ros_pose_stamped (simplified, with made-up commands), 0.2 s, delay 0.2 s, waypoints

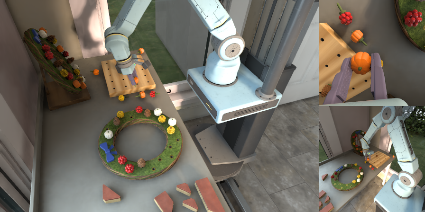R 481 -10 120, -23 12 -97, 49 87 0, 29. Base. Camera 644 758 724, -25 -68 -69, -94 34 0
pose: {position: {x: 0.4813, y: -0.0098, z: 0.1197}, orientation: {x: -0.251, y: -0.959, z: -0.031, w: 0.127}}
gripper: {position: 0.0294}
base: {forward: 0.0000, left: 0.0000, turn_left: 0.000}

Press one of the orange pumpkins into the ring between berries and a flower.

pose: {position: {x: 0.5228, y: 0.0885, z: 0.1014}, orientation: {x: -0.188, y: -0.973, z: -0.021, w: 0.131}}
gripper: {position: 0.0000}
base: {forward: 0.0000, left: 0.0005, turn_left: 0.000}
